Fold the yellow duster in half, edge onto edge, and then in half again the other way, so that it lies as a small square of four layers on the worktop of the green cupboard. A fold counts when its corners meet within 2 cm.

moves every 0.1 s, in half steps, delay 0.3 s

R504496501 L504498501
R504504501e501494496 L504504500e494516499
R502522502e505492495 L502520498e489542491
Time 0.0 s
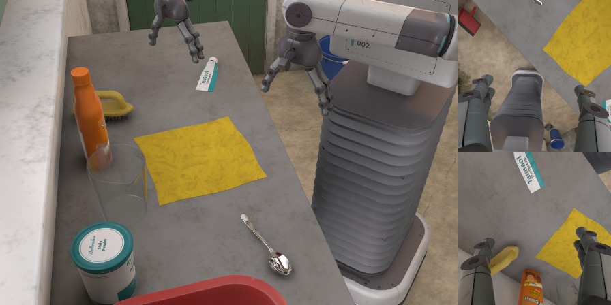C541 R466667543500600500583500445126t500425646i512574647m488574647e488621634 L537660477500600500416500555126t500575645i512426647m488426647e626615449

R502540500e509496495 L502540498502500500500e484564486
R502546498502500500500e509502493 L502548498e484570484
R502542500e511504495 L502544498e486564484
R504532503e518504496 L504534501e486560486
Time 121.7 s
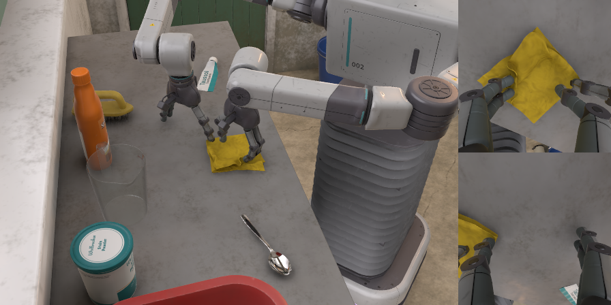C541 R473707513503599511419496559126t500425646i512574647m488574647e474636600 L505706490489599509423486562066t500542645i512459647m488459647e601653457

L505470495
L511472493
L515478492
L511488495
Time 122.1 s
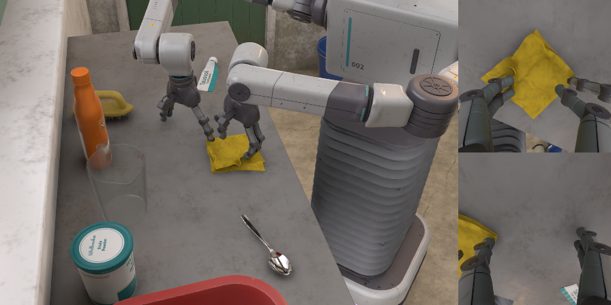C541 R473707513503599511419496559126t500425646i512574647m488574647e474636600 L505702489489599509423486562066t500542645i512459647m488459647e601652457

L506494499
hold
hold
L511494493492506499500
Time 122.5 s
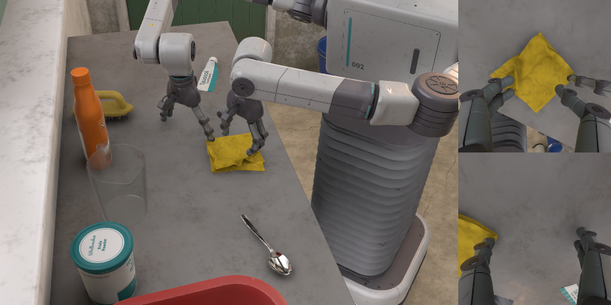C541 R473707513503599511419496559126t500425646i512574647m488574647e474636600 L507699488489599509423486562066t500542645i512459647m488459647e603650455

L520492483483512496500
L527492476479514495500
L529494472477516493500
L531494470475518493500
L531494472473518495500
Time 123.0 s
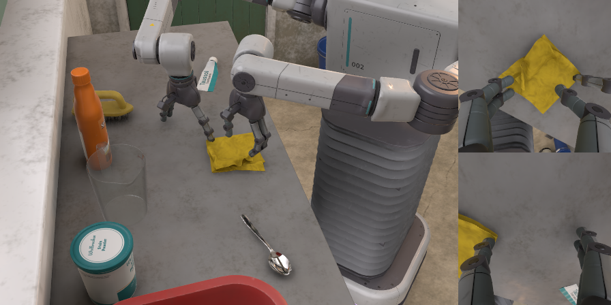C541 R473707513503599511419496559126t500425646i512574647m488574647e474636600 L510698485492600500428494569066t500542645i512459647m488459647e604647455

L533496472473520495500
L531498474475520495500
L527502474477516497500
L522506481482514498500
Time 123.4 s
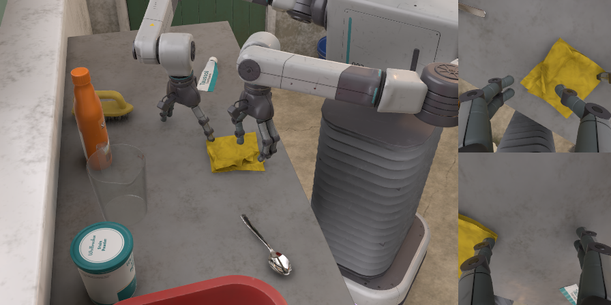C541 R473707513503599511419496559126t500425646i512574647m488574647e474636600 L516698478495598482438511578066t500542645i512459647m488459647e606642453

L513504490490508499500
hold
hold
hold
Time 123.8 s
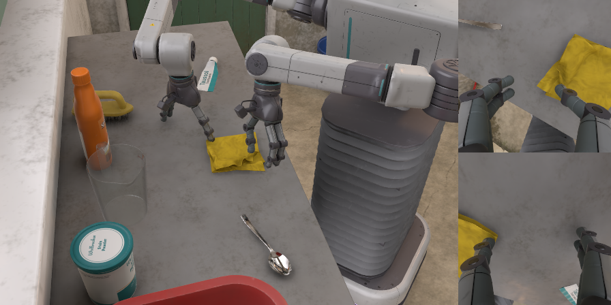C541 R473707513503599511419496559126t500425646i512574647m488574647e474636600 L520699474494595470446522581066t500542645i512459647m488459647e609639452

L502506500
L500514498
L498518498
L498516498
L500512498
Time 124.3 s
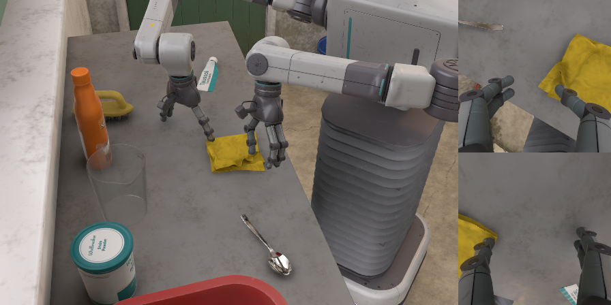C541 R473707513503599511419496559126t500425646i512574647m488574647e474636600 L520701473494595470446522581066t500542645i512459647m488459647e609640452

L504508500
L508504497
L509502495
L511500495
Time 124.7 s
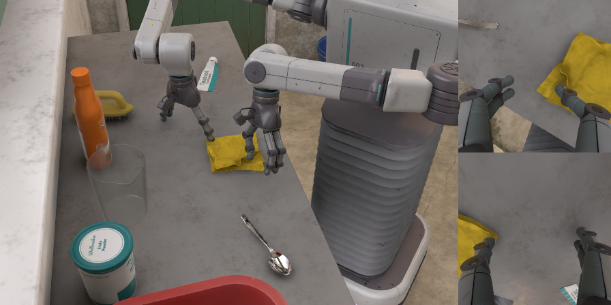C541 R473707513503599511419496559126t500425646i512574647m488574647e474636600 L519704473494595470446522581066t500542645i512459647m488459647e608641452

L513498494
L513496494
L514496496
hold
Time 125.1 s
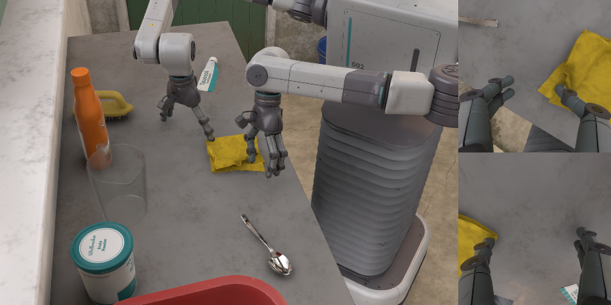C541 R473707513503599511419496559126t500425646i512574647m488574647e474636600 L521705472494595470446522581066t500542645i512459647m488459647e610642450

hold
hold
L506498501
L510498503
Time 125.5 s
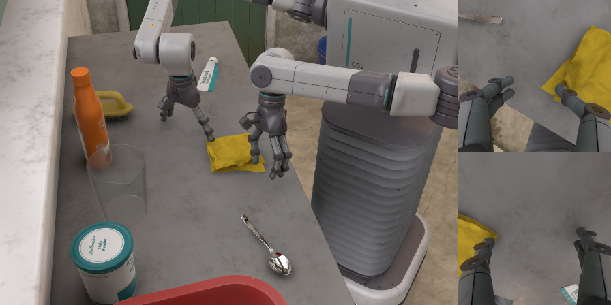C541 R473707513503599511419496559126t500425646i512574647m488574647e474636600 L522705471494595470446522581066t500542645i512459647m488459647e611641449

L510498503
L510496503
L511496505
L511496505
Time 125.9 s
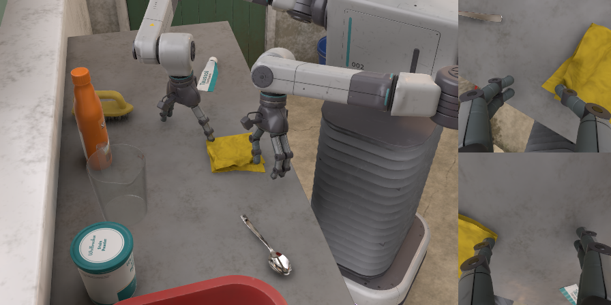C541 R473707513503599511419496559126t500425646i512574647m488574647e474636600 L523705471494595470446522581066t500542645i512459647m488459647e612641449

hold
hold
hold
L504490500499500504500
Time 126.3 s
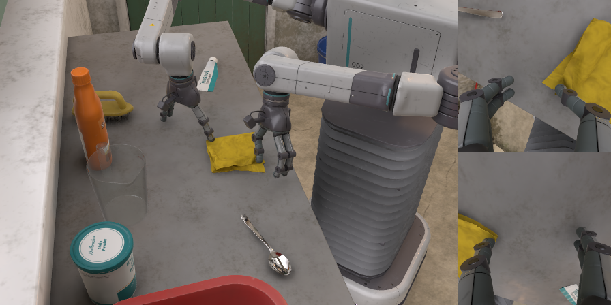C541 R473707513503599511419496559126t500425646i512574647m488574647e474636600 L525705472494595470446522581066t500542645i512459647m488459647e612641448

L506484497499502508500
L510486487496504517500
L513494478495504525500
L515504474495504525500
L513514476497504521500
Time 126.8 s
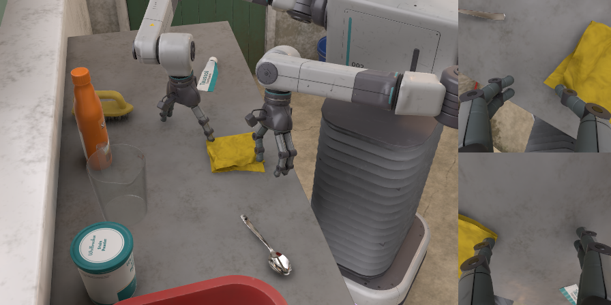C541 R473707513503599511419496559126t500425646i512574647m488574647e474636600 L525703471490595469446521582066t500542645i512459647m488459647e616640446

L510518483498502512500
L505516493
L502510500
L502504502
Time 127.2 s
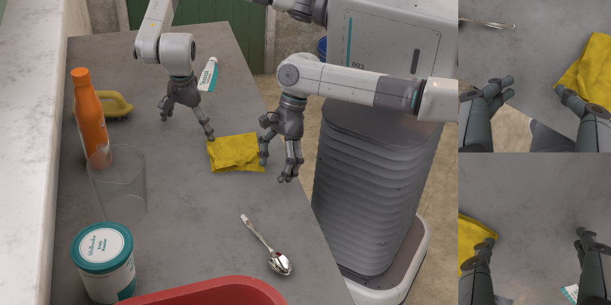C541 R474707512503599511419496559126t500425646i512574647m488574647e474636600 L527705466474590466445515582066t500542645i512459647m488459647e624641440

L504502503
L505502507t500501501
L505502511
L505502511t500502501
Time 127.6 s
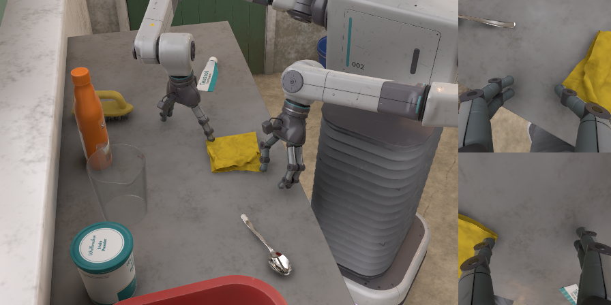C541 R473707513503599511419496559126t500425646i512574647m488574647e474636600 L527707466473590466445514582065t500541645i512459647m488459647e625642440

L506502513t500504501
L504502514
L504502514t500506500
L503502512
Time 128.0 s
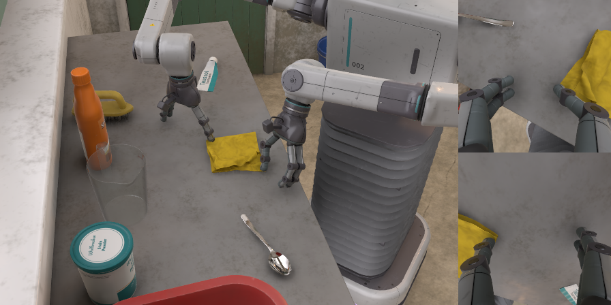C541 R473707512503599511419496559126t500425646i512574647m488574647e474636600 L527707467473590466445514582063t500539645i512459647m488459647e624642440

Lt500507500
hold
L504502503
Lt500506501
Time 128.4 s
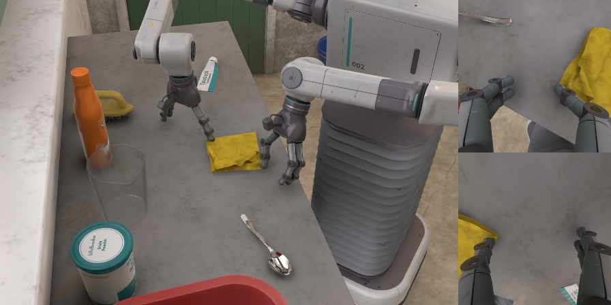C541 R473707513503599511419496559126t500425646i512574647m488574647e474636600 L527707469473590466445514582064t500540645i512459647m488459647e623642441

R504494500
R513482492502500500500
R524468483504500500500 Lt500506500
R542464467508500497500
R559472454511500495500
R566482447513500492500
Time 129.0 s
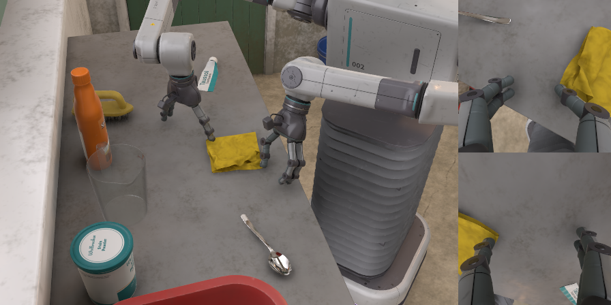C541 R475705511503599512419496559126t500425646i512574647m488574647e474634597 L527707469473590466445514582065t500542646i512459647m488459647e623642441

R568490447513502492500e505486413
R566500449511502493500
R563508452511500495500
R548512464507500495500
